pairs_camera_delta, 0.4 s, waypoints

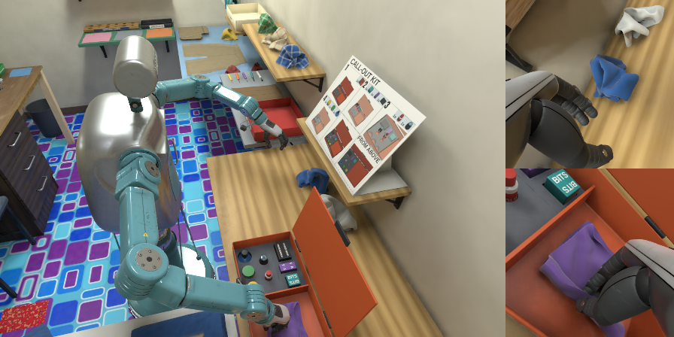R 48 472 942, -24 76 60, 95 4 32, 0, tips 14 41 123, 17 56 125, 4 55 124. L 106 -102 1445, 17 71 68, -91 -15 38, 40, tips 15 -20 124, 21 -75 125, 4 -75 125. Base. Camera 1012, 0 -75 -66

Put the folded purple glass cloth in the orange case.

R: position x=-2 y=+4 z=+4 rotation rx=-0.2 ry=-0.5 rz=+0.6 thumb thumb_x=+4 thumb_y=+24 thumb_z=-11 index index_x=+3 index_y=-17 index_z=-7 middle middle_x=+1 middle_y=-7 middle_z=-3 | L: position x=+0 y=+0 z=+0 grip=+1 thumb thumb_x=+0 thumb_y=+0 thumb_z=+0 index index_x=+0 index_y=+0 index_z=+0 middle middle_x=+0 middle_y=+0 middle_z=+0 | base forward=+0 left=+0 turn_left=+0.0
